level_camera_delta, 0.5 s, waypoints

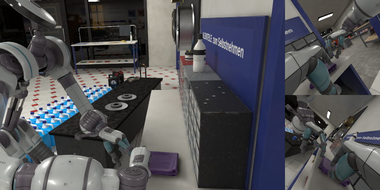R -15 539 750, 19 79 58, 11 -61 79, 3, tips 21 41 153, 24 75 155, 9 54 93. L -98 562 840, 43 85 -31, -69 53 49, 54, tips 22 -7 153, 21 -108 154, 9 -54 93. Camera 1422, -1 31 95, 100 5 0

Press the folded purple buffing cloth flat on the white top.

R505500522500500500501t500500500i500500500m500500500 L510517493500500500499t500500500i500500500m500500500
